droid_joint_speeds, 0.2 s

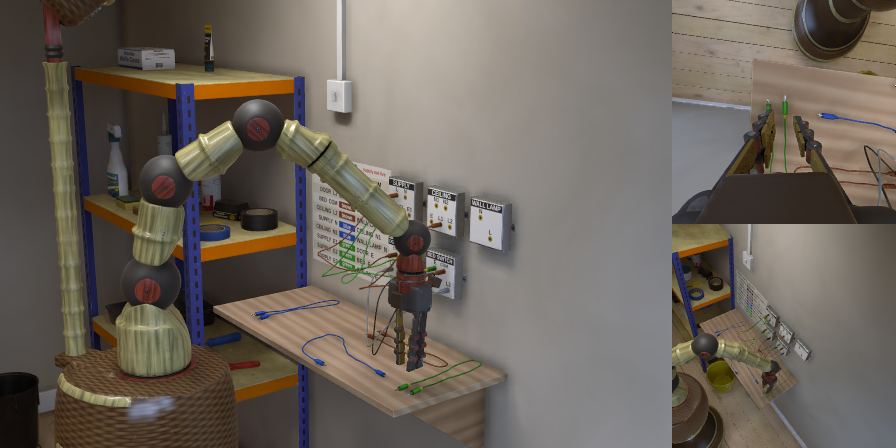R joints 51 11 38 84 -1 48 141, 387 -440 74, -3 1 -100, 19 98 0, 30. Torso joints 198. Base. Camera -1266 -1382 854, 80 55 -24, 57 -82 0

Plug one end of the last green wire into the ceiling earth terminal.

[0.00, 0.03, 0.03, 0.00, 0.00, -0.06, 0.21, 0.77, 0.000, 0.000, 0.000, 0.00]
